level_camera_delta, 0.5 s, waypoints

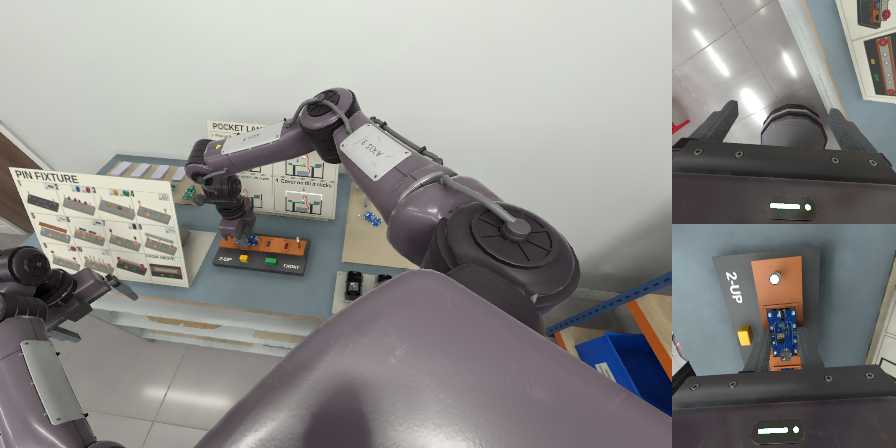R -260 621 432, 0 100 0, 12 0 99, 31. L -513 575 192, 0 100 0, 65 0 76, 110. Base. Head -49 52. Camera 681, 0 79 62, 100 0 0

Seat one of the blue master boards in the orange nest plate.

R499507500500500500469 L500500500500500500500 B500500500
